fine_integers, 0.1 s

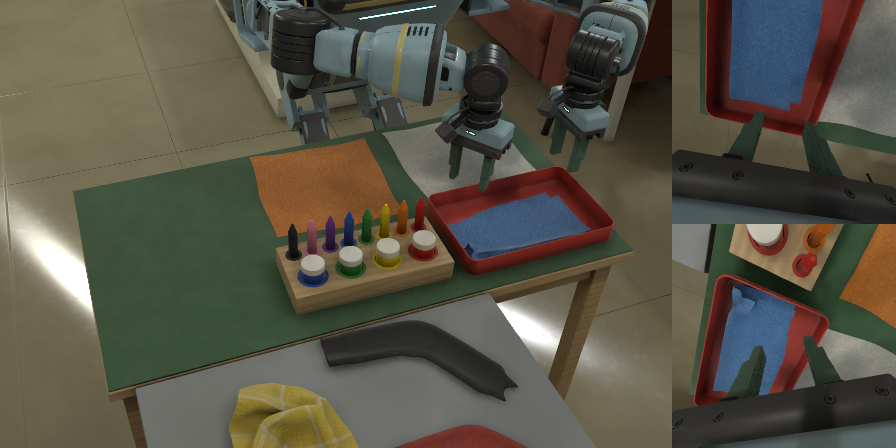R 596 -41 884, 1 -1 -100, -82 -57 0, 47. L 594 159 877, 0 -1 -100, -100 0 0, 47. Base. Camera 1516 -652 1731, -69 27 -67, 36 93 1
59577,-4084,88403,27761,-14560,147,4676,59364,15874,87692,22137,-22179,183,4715,0,0,0

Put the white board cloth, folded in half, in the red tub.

58277,-4136,88303,28825,-12340,155,4676,58103,15918,87492,22127,-22153,150,4715,0,-17,-1
